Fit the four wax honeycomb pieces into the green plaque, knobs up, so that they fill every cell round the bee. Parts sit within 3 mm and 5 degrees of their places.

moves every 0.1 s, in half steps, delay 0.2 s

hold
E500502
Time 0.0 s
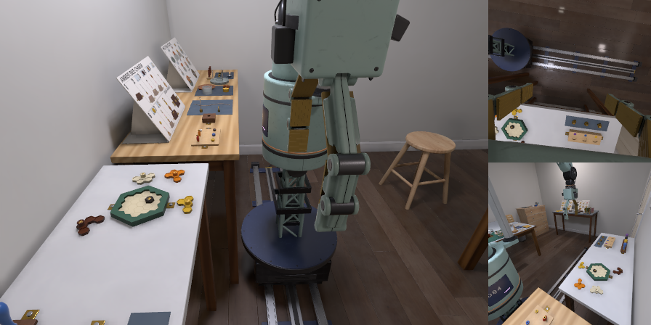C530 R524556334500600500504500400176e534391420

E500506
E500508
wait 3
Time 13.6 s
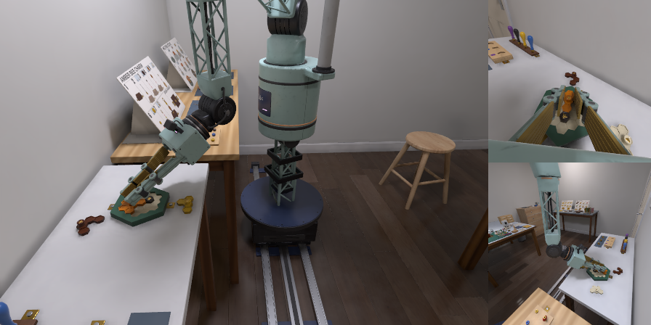C530 R423611405433553448439500579025e481450451

R417484445499508502540
R411494445497508503535
R425512453497506503500
R450522469
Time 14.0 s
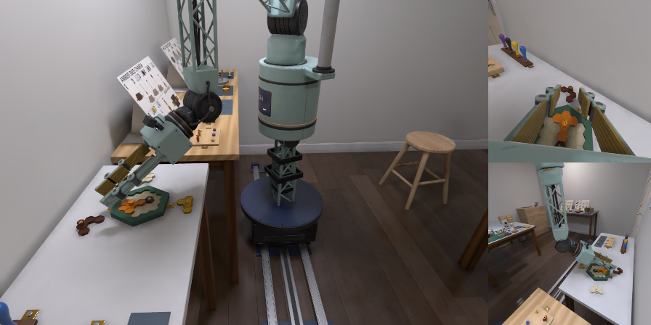C530 R409606395430552451442500582056e479445454

R477522483499502502500
R491516496
R502508501
R501504503
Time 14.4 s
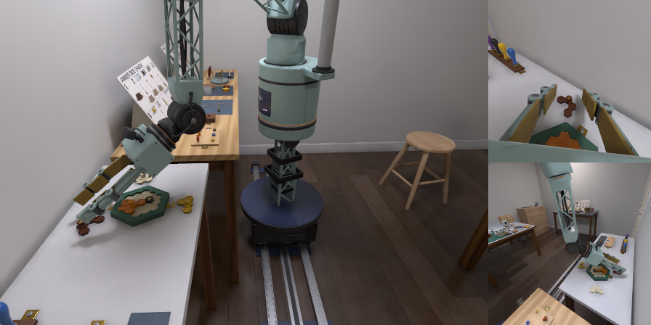C530 R400610389428551453445500584070e474452453

hold
hold
hold
hold
hold
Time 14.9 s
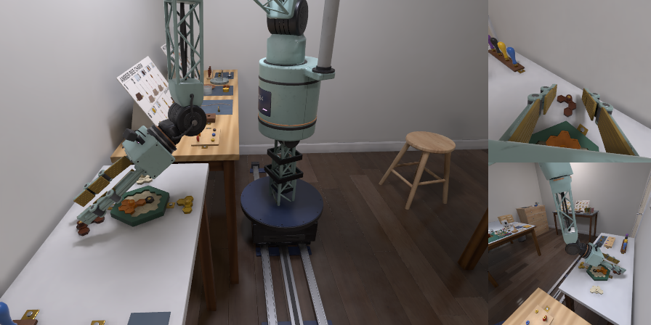C530 R400611390428550452445500583070e474453453

R491506496500500500460
R482514492500500500460
R481524489500500500460
R484526491
R492522494500498500467
R496514498
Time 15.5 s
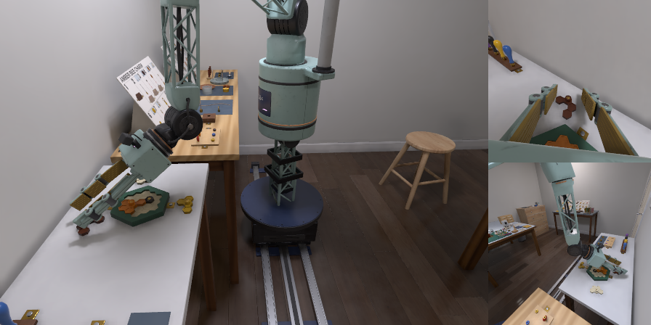C530 R397613388428550453445500584061e472456452

hold
hold
hold
R500500500500500500472
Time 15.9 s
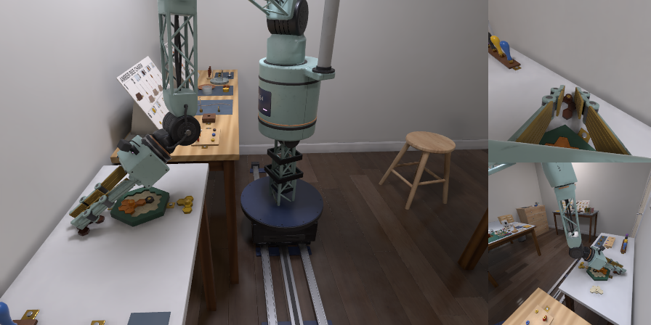C530 R396617387428550452444500583028e470459452

hold
hold
hold
hold
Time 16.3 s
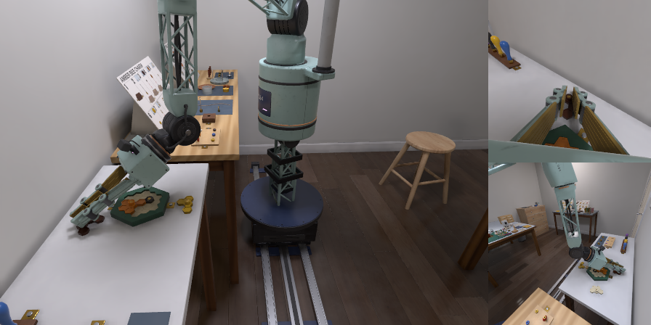C530 R396617387428550452444500583016e470459452

hold
R502482501
R504464502500504500500
R516454509500520500500
R529458519500536500500
R535464524501546503500
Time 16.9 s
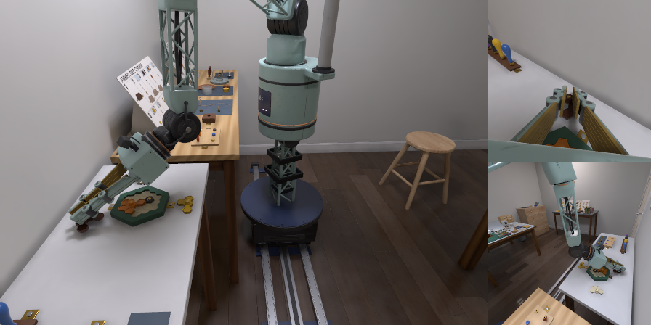C530 R396613388428550452445500584015e471456453

R537482525504552502500
R540496524504552502500
R541500525504552502500
R541500525502552501500
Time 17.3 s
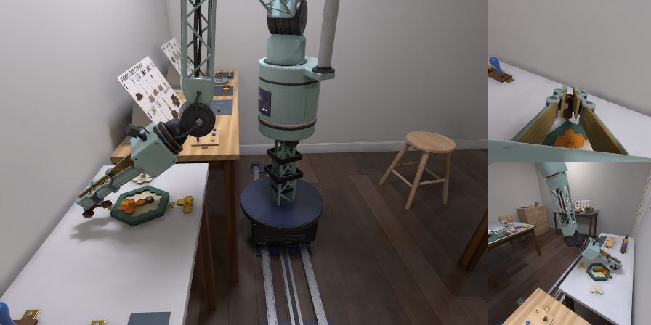C530 R402606392419550469465502594015e486451448

R541502525502552501500
R541502527504554502500
R542502528504556502500
R545504531502560501500
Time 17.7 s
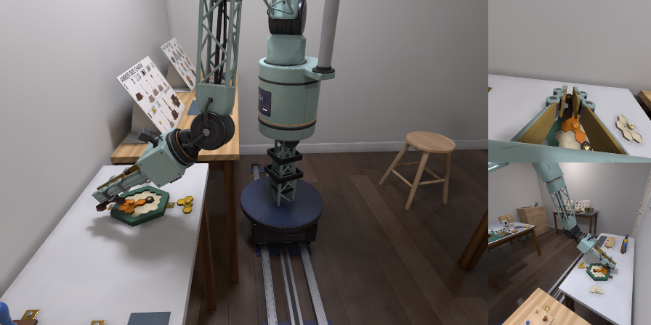C530 R411605398414551504505501600015e499455441

R548502535502564501500
R552504541502572501500
R558506546502582501500
R556516541503576499500
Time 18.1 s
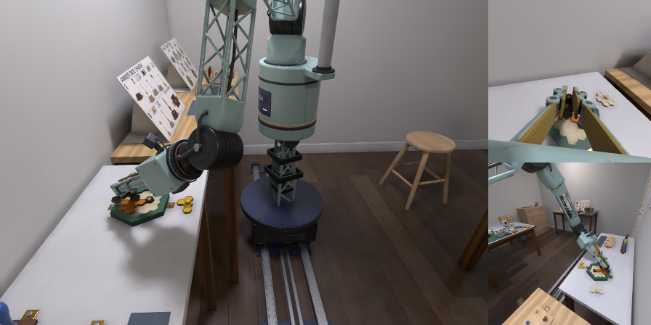C530 R420605404423551539546501589015e503465436

R544528533505560498500
R527532523504538500500
R510526511
R502514505
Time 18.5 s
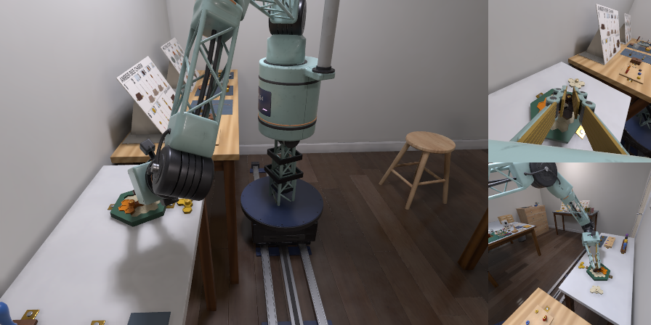C530 R431608412452551571583500555015e497482432

hold
R500502500
hold
hold
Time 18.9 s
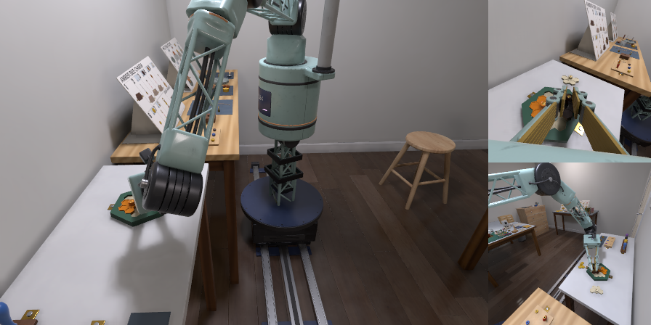C530 R433611414457549575587500549015e496488431

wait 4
R498500499
R498500499500502500500
R498502499
hold
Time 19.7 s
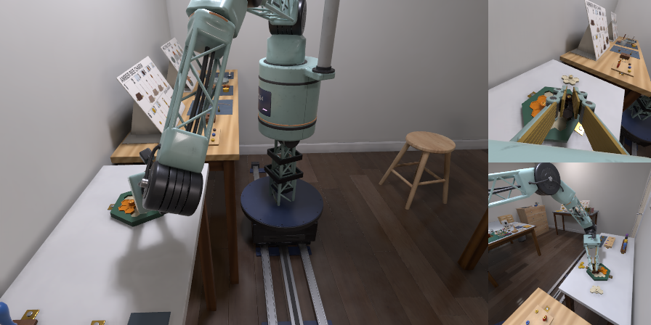C530 R433611413457550575587500550015e496488432

R501504498
R501508498
R500510500
R500510500
